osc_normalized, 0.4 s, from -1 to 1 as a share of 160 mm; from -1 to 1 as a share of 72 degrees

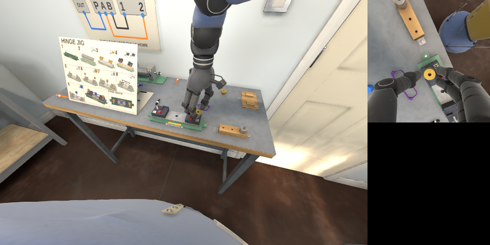R 499 114 85, -1 -2 -100, -92 40 0, 32, tips 0 -28 177, 15 26 178, -15 27 178. Base. Camera 128 27 427, 61 25 -75, 38 -93 0

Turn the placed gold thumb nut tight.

[-0.003, 0.012, 0.003, -0.008, 0.004, 0.596, 0.58, 0.000, 0.000, 0.000, 0.000, 0.000, 0.000, 0.000, -0.010, 0.000, 0.000, 0.000, 0.000]
